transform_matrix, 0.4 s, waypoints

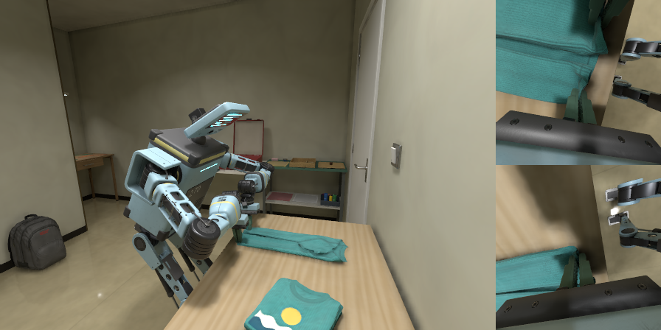R 328 -60 796, 9 14 -99, -100 5 -9, 6. L 337 65 796, 8 -15 -99, -99 6 -9, 4. Base. Camera 678 -972 1346, -30 93 -20, 95 31 -2
right matrix: -0.037 -0.995 0.092 0.328 -0.990 0.049 0.136 -0.060 -0.140 -0.086 -0.987 0.796; gripper: 0.006
left matrix: -0.069 -0.994 0.083 0.337 -0.988 0.057 -0.146 0.065 0.140 -0.092 -0.986 0.796; gripper: 0.004
base: 0.000 0.000 0.000

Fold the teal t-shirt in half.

right matrix: -0.039 -0.995 0.090 0.329 -0.990 0.051 0.135 -0.060 -0.139 -0.084 -0.987 0.800; gripper: 0.007
left matrix: -0.068 -0.994 0.082 0.338 -0.988 0.056 -0.144 0.065 0.139 -0.091 -0.986 0.799; gripper: 0.000
